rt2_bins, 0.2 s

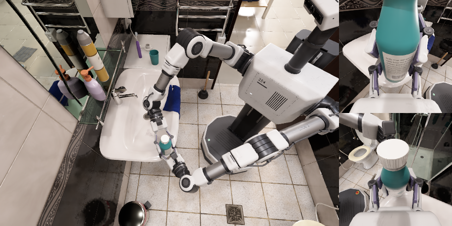R 674 -158 156, 32 84 -44, 94 -35 1, 56. L 669 -178 106, -17 -95 -26, -98 18 0, 55. Camera 824 57 904, -33 -39 -86, -75 66 -2

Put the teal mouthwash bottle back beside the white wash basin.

0 128 128 128 128 128 128 132 128 128 128 128 128 128 135
